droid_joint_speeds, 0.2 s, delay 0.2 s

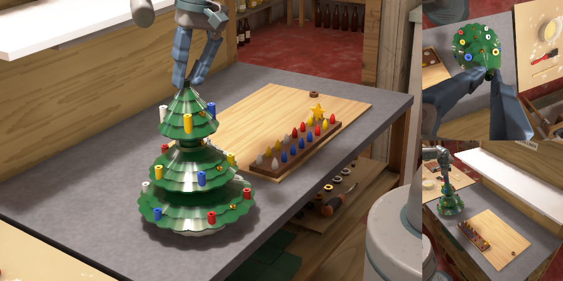R joints -36 4 102 10 63 47, 408 320 303, 7 24 -97, 26 93 25, 15. Torso joints 163. Camera -447 891 690, 72 -53 -45, -61 -79 -6

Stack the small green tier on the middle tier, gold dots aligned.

[0.02, -0.02, 0.02, 0.00, 0.00, -0.02, 1.00, 0.000]
